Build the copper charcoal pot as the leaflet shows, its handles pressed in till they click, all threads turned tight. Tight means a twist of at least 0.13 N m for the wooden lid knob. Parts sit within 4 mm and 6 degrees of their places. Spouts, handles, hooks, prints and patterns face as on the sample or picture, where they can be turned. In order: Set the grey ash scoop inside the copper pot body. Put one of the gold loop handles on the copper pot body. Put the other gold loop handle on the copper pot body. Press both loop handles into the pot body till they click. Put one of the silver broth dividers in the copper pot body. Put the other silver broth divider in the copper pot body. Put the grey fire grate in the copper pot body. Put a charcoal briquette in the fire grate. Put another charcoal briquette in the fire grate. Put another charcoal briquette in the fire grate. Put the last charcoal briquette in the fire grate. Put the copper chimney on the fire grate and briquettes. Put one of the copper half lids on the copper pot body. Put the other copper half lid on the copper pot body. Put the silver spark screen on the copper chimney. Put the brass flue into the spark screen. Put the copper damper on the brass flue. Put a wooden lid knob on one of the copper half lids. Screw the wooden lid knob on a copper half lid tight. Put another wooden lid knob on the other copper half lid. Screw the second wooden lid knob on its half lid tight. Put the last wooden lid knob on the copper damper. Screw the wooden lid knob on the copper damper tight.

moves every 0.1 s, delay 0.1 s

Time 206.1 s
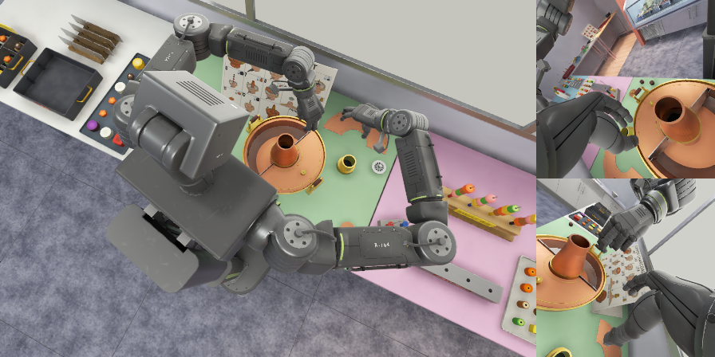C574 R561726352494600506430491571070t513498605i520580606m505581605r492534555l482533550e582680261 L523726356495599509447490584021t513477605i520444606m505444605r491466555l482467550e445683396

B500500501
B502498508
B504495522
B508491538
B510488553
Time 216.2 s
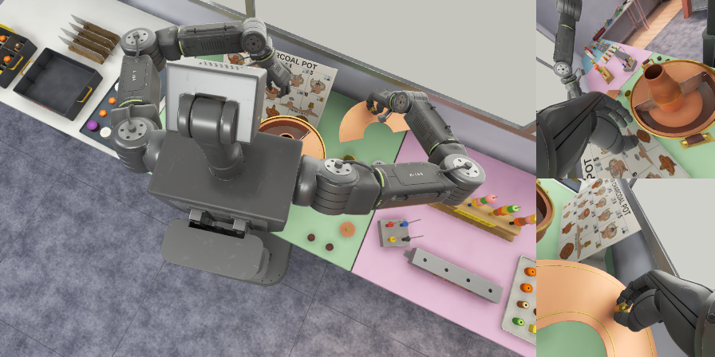C574 R587754382503600495454505589011t513526604i520548605m505551605r492535547l482535543e603680297 L501726383491599505415490552021t513477605i520444606m505444605r491466555l482467550e413683385

R460463495499472500500t500516495m500494498r499501500
R452477506499475501500
R450488516499480501500
R460495525500487501500
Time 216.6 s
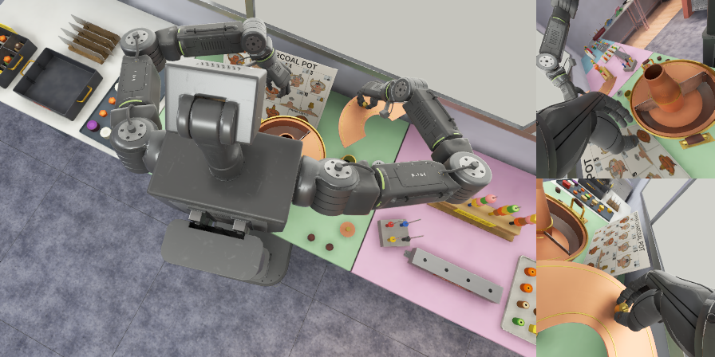C574 R575744382504600496429506571011t512527604i520548605m505551605r491536547l482535543e604676298 L501726383491599505415490552021t513477605i520444606m505444605r491466555l482467550e413683385

R473497528500493500500
R486498522
hold
hold
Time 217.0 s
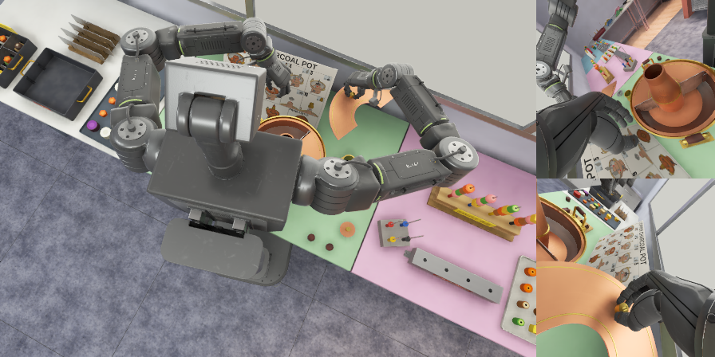C574 R566743390504600496423505564011t512527604i520548605m505551605r491536547l482535543e601680308 L501726383491599505415490552021t513477605i520444606m505444605r491466555l482467550e413683385

hold
hold
hold
B496500495
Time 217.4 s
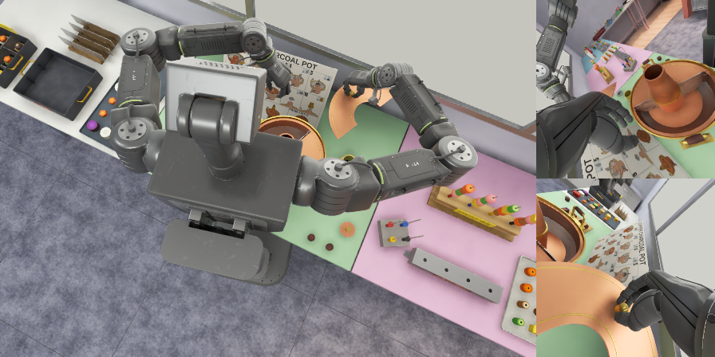C574 R566743390504600496423505564011t512527604i520548605m505551605r491536547l482535543e601681309 L501726383491599505415490552021t513477605i520444606m505444605r491466555l482467550e413683385

B485502482
B471504463
B459507447
B453507440
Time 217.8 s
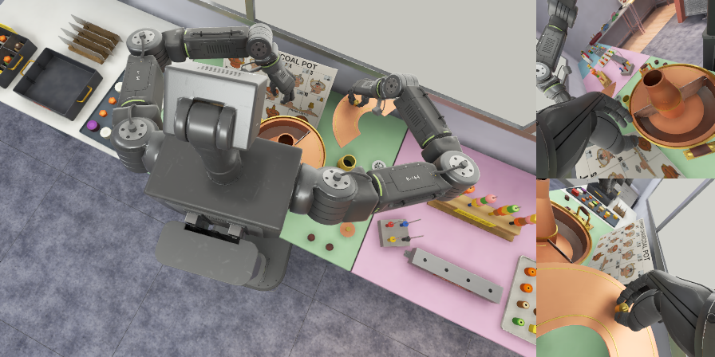C574 R572744373503600496430506571011t511527604i520548605m505551605r491536547l482535543e599680287 L507727372492599506420490559021t513477605i520444606m505444605r491466555l482467550e418683380

B454507442
B462505453
Rt503516495i499494498m500493497 B476504470
hold
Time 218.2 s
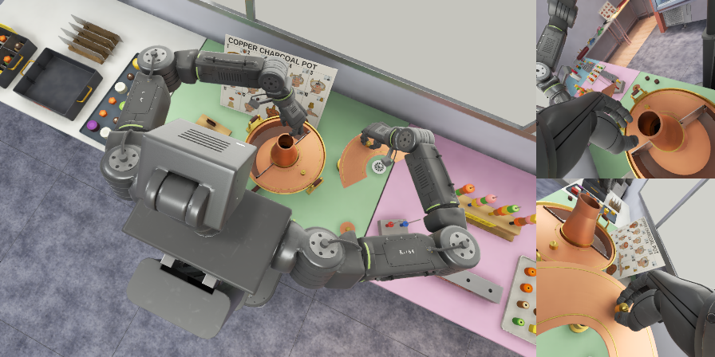C574 R576742342503600496439505579011t511527604i520548605m505551605r491536547l482535543e594681260 L511726349493599508428489569021t513477605i520444606m505444605r491466555l482467550e426683373

hold
hold
hold
hold
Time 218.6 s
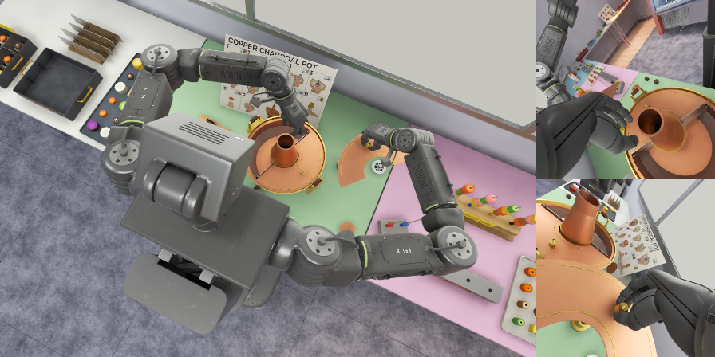C574 R577744345503600495440506580011t513527604i521549605m505551605r491536547l482535543e593681256 L513727352492599507429490570021t513477605i520444606m505444605r491466555l482467550e427683372

hold
hold
hold
hold
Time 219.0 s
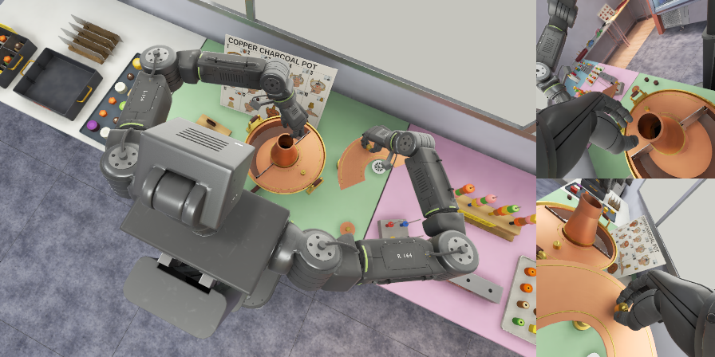C574 R577743342503600496440505580011t513527604i521549605m505551605r491536547l482535543e593681255 L512726350493599507429490570021t513477605i520444606m505444605r491466555l482467550e427683372

hold
hold
hold
hold
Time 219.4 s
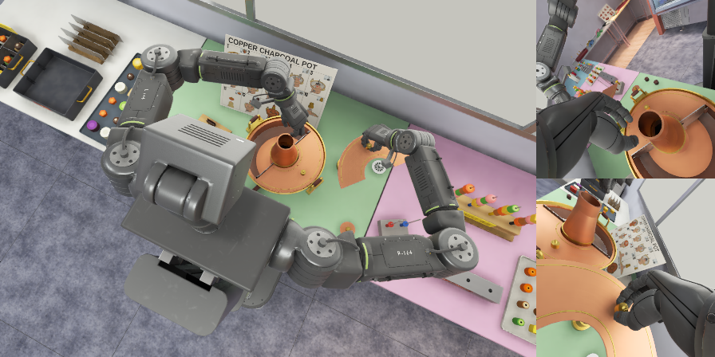C574 R577743343503600496440505580011t513527604i521549605m505551605r491536547l482535543e593681256 L512726351493599507429490570021t513477605i520444606m505444605r491466555l482467550e427683372

R489492503 L494498511500498499500
R478485507500498499500 L491498526499494498500
R461477511500496499500t500515494 L485498544498489497500
R448472513499494499500 L480498556497485496500
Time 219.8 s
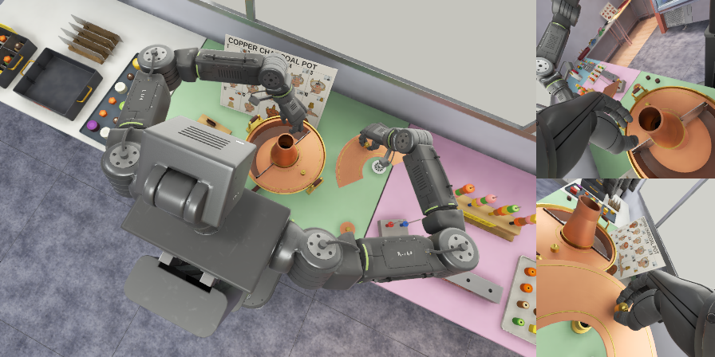C574 R573741344503600496439505579011t513527604i521549605m505551605r491536547l482535543e593680256 L511726355494600506427491567021t513477605i520444606m505444605r491466555l482467550e425683372

R438470514499493500500 L477498564496482495500
R433471514499493500500 L476499568496480494500
R431476515499493500500e494499538 L476499569497479494500
R430481515499493500500 L477500569497479493500
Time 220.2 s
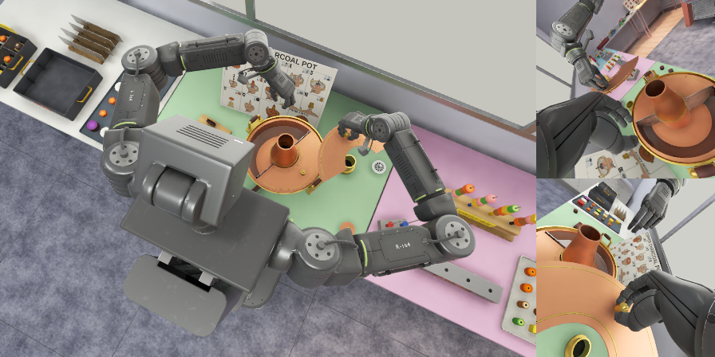C574 R551731350504600495433507574011t512527604i521548605m505551605r491536547l482535543e591680266 L503726379499600500413499549021t513477605i520444606m505444605r491466555l482467550e413684371

R429487515498492500500 L477500568498480493500
R427491515498492500500 L477500566498481494500e492499499
R427494515498492500500 L481499556499484495500e497497500
R427497515499492500500 L484499544499488496500
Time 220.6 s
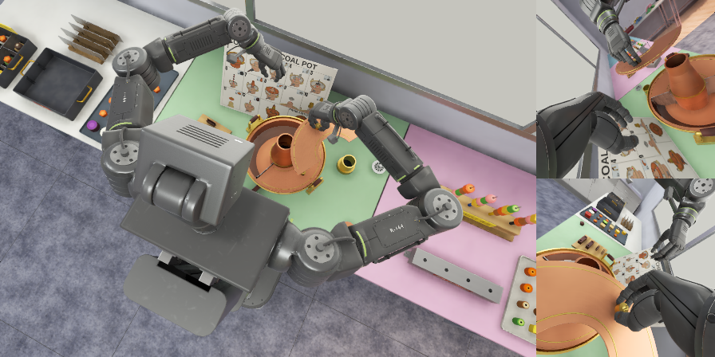C574 R528728355505600493427508567011t512527604i521548605m505551605r491536547l482535543e586682282 L496726400507600497404507529021t513477605i520444606m505444605r491466555l482467550e409684371

R428500516499492501500 L491499526
R429503516500492501500
R430508517499493500500 L499499502501499500500
R434515518499493500500e455511547
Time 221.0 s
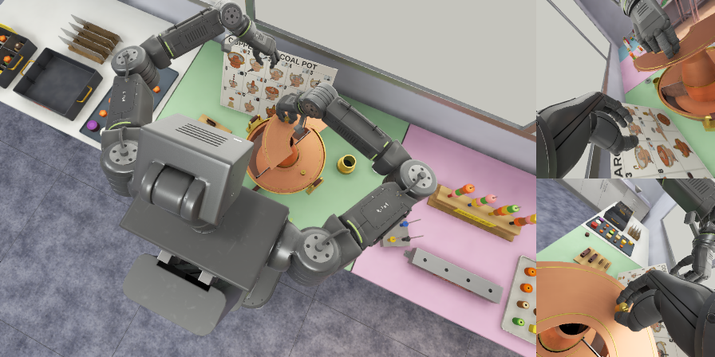C574 R504729361505600492421509560011t512527604i521548605m505551605r491536547l482535543e575685299 L494726407509600497403509523021t513477605i520444606m505444605r491466555l482467550e409684371

R445529519499493500500e456515538
R460542518500494500500e462520526
R481548507500496500500e477523509
R499546496t502515495
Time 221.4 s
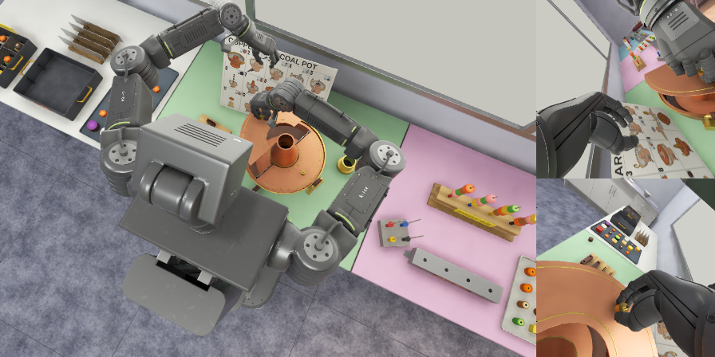C574 R489741367507599491417510555011t512527604i521548605m505551605r491536547l482535543e562691309 L494726407509600498403509523021t513477605i520444606m505444605r491466555l482467550e409684371

R510536487
R514525485
R510513489
R505506494
